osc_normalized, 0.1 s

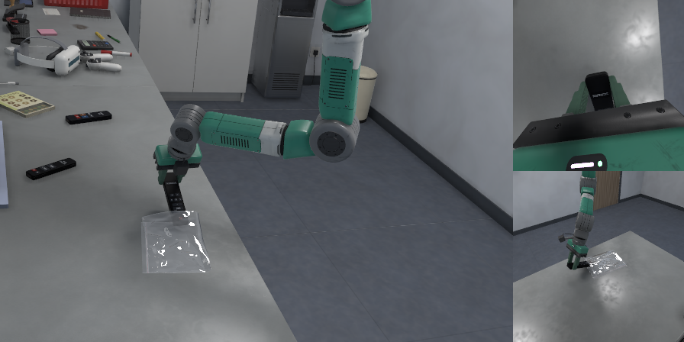R 220 -309 836, 4 -45 -89, -100 -9 0, 38. Base. Camera 580 1089 1612, -35 -82 -45, -93 33 14

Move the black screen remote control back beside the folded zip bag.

[0.006, -0.125, -0.011, -0.001, 0.001, 0.010, 0.49, 0.000, 0.000, 0.000]
